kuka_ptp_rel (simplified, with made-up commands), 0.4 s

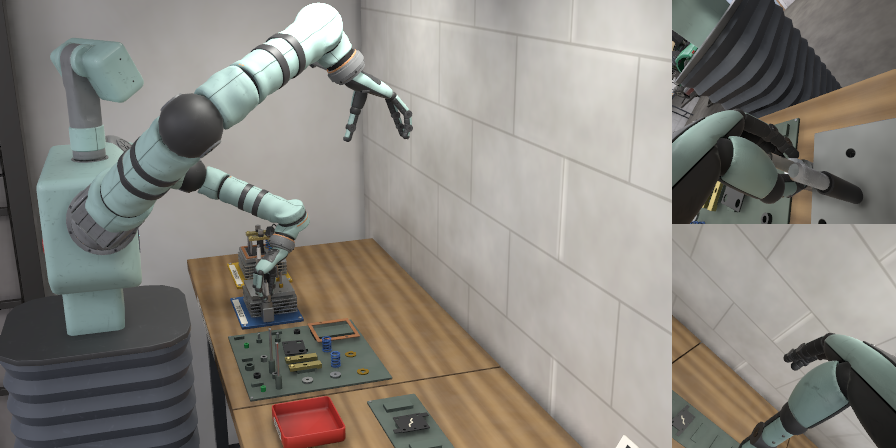R joints 130 79 -96 89 -106 95 -172, 484 -283 1465, 0 0 -100, 100 0 0, 81, tips 13 -10 103, 18 89 104, 3 90 105. L joints 46 61 -64 85 141 -101 -84, 363 289 960, 0 0 -100, 77 64 0, 15, tips 14 -25 104, 20 -52 105, 5 -53 106. Torso joints 405. Base. Camera 85 -1640 1756, 22 93 -30, 97 -24 -3

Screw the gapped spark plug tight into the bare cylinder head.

R: PTP_REL {A1 0.04, A2 0.04, A3 0.01, A4 0.07, A5 -0.01, A6 0.03, A7 0.02}
L: PTP_REL {A1 -0.05, A2 0.03, A3 0.06, A4 0.08, A5 -0.03, A6 0.00, A7 0.04}
L: GRIP(26.3)
L: SET_thumb({thumb_x -0.4, thumb_y 3.8, thumb_z 0.1})
L: SET_index({index_x -0.1, index_y -6.8, index_z -0.2})
L: SET_middle({middle_x -0.2, middle_y -6.1, middle_z -0.8})
